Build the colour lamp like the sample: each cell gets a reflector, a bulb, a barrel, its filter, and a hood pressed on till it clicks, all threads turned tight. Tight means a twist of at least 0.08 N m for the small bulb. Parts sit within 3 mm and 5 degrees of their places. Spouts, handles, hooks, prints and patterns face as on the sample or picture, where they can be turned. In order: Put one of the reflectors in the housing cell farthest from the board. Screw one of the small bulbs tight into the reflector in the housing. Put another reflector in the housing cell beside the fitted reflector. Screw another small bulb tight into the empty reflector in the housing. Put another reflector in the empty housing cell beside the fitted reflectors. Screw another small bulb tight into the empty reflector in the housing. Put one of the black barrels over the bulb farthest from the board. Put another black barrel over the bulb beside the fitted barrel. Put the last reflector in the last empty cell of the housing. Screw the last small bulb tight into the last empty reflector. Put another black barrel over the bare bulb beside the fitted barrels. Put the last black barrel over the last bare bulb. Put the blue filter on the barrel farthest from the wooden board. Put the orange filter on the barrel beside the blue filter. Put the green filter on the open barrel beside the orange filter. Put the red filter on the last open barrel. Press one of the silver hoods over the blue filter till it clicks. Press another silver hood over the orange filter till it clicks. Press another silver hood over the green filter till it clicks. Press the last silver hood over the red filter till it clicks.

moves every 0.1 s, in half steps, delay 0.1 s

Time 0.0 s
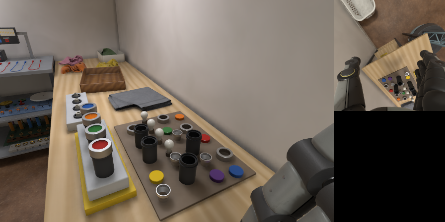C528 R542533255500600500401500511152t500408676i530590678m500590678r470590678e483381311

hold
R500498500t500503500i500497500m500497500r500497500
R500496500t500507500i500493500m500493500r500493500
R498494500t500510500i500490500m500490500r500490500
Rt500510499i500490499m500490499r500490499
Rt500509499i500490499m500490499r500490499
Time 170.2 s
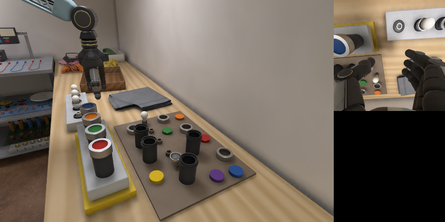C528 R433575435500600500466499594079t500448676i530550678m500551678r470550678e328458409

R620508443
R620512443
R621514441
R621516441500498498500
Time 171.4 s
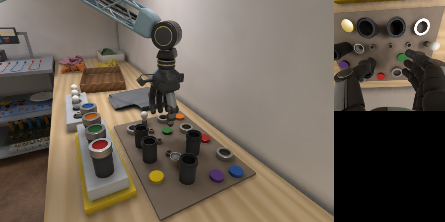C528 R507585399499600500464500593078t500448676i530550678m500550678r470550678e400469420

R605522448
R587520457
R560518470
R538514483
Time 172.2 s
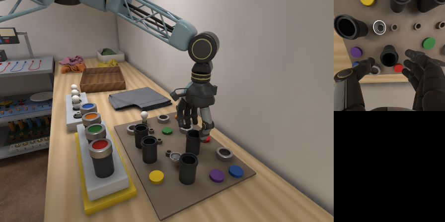C528 R531591387499600500463500593078t500448676i530550678m500550678r470550678e427479413

hold
R498516500t500501500i500499500m500499500r500499500
R496534497t500505500i500495500m500495500r500495500
R496546497t500508500i500492500m500492500r500492500
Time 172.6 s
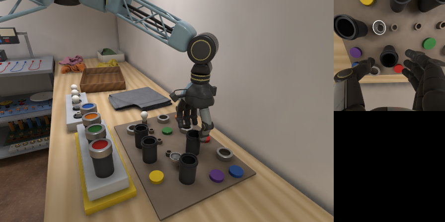C528 R531593387499600500463500593078t500449676i530549678m500550678r470549678e427479413

R498544500t500511500i500490500m500490500r500490500
R500534498t500512500i500489500m500489500r500489500
R500522500t500512500i500488500m500488500r500488500
R500510500t500512500i500488500m500488500r500488500
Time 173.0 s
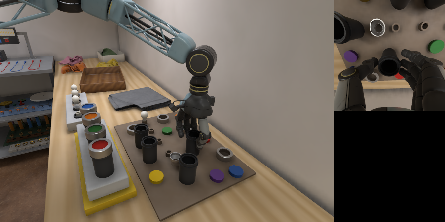C528 R531601386499600500463500593055t500460676i530538678m500539678r470538678e429484414

Rt500512500i500488500m500488500r500488500
Rt500501500i500493500m500499500r500493500
Rt500512496i500497498m500491497r500497498
Rt500525491i500493497m500484495r500493497
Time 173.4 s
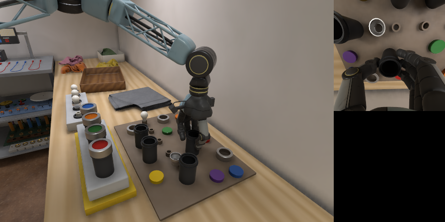C528 R531602386500600500463500593048t500465677i530526678m500536679r470526678e429484414

Rt500535485i500488495m500478493r500488495
Rt500531487m500475493
Rt500531488i500489497m500469492r500487496
Rt500530488i500490497m500468491
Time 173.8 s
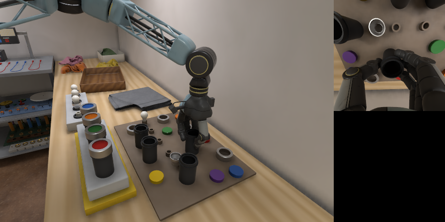C528 R531602386500600500463500593045t500471674i530521676m500539678r470523676e429484414

Rr500487496
R500498500
R498488502
R495472503500498500500
R481446513500494500500
R465428524500488500500
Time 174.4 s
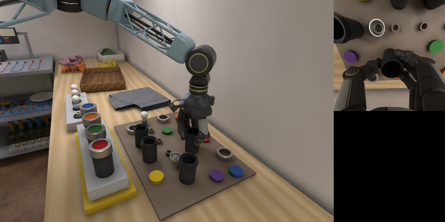C528 R530599387499600500462500593045t500471674i530521676m500539678r470523676e428483414

R437422543500482500500
R414426557500474500500
R398440571500470500500
R391452575500468500500
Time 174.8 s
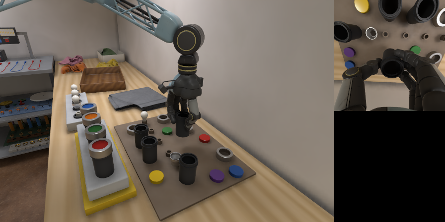C528 R519585395500600501451499587045t500471674i530521676m500539678r470523676e414470416

R388466577500466502500
R388474579499464504500e393466507
R386480579499464504500
R386482581502466502500
